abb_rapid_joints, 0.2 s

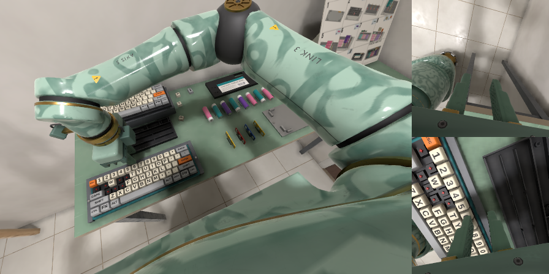R joints 106 -5 -99 91 -117 96 -15, 408 103 57, 0 1 -100, 99 -13 0, 23. L joints -20 74 48 127 142 -140 -9, 340 452 121, 0 0 -100, 100 1 0, 30. Torso joints 224. Base. Head -24 60. Camera 178 -26 440, 46 -20 -87, -40 -92 0
T_ROB_R: MoveAbsJ [106.0,-5.2,-98.9,91.5,-116.7,96.3,-15.2], vmax, fine, tool0;
T_ROB_R: g_MoveTo 23.0;
T_ROB_L: MoveAbsJ [-19.8,73.8,48.3,127.5,141.9,-140.5,-8.5], vmax, fine, tool0;
T_ROB_L: g_MoveTo 30.0;
Set_torso [223.6];
Set_base [0.0,0.0,0.0];
Set_head [-23.7,60.1];

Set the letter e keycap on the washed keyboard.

T_ROB_R: MoveAbsJ [106.3,4.5,-99.6,95.6,-116.8,96.5,-14.0], vmax, fine, tool0;
T_ROB_L: MoveAbsJ [-19.8,73.9,48.1,127.5,141.7,-140.4,-8.5], vmax, fine, tool0;
